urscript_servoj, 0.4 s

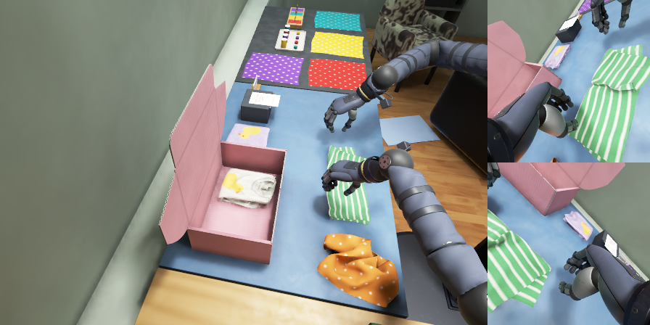R joints 53 58 -61 118 45 -69 48, 523 -219 877, 0 0 -100, 98 18 0, 26, tips 15 26 124, 21 67 125, 4 67 125, -12 68 122, -28 70 109. L joints 69 38 -80 111 50 -64 42, 520 54 880, 0 0 -100, -82 57 0, 26, tips 15 -26 124, 21 -67 126, 4 -68 125, -13 -68 121, -27 -70 109. Torso joints 658. Base. Camera 688 649 1588, 14 -66 -73, -98 -19 -1
servoj([0.9216, 1.0061, -1.0704, 2.0581, 0.7877, -1.2066, 0.8360]) # right
rq_move(186) # right
set_thumb([0.015, 0.026, 0.124]) # right
set_index([0.021, 0.067, 0.125]) # right
set_middle([0.004, 0.067, 0.125]) # right
set_ring([-0.012, 0.068, 0.122]) # right
set_little([-0.028, 0.070, 0.109]) # right
servoj([1.2078, 0.6627, -1.3956, 1.9426, 0.8732, -1.1181, 0.7266]) # left
rq_move(185) # left
set_thumb([0.015, -0.026, 0.124]) # left
set_index([0.021, -0.067, 0.126]) # left
set_middle([0.004, -0.068, 0.125]) # left
set_ring([-0.013, -0.068, 0.121]) # left
set_little([-0.027, -0.070, 0.109]) # left
set_torso([0.658])
set_base([0.000, 0.000, 0.0000])

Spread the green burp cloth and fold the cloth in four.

servoj([0.9276, 0.9297, -1.0819, 2.0326, 0.7247, -1.2716, 0.9138]) # right
set_thumb([0.015, 0.026, 0.125]) # right
set_little([-0.028, 0.071, 0.109]) # right
servoj([1.1804, 0.6793, -1.3964, 1.9749, 0.7254, -1.2507, 1.0216]) # left
rq_move(186) # left
set_index([0.021, -0.068, 0.125]) # left
set_torso([0.656])
set_base([0.000, 0.000, -0.0001])
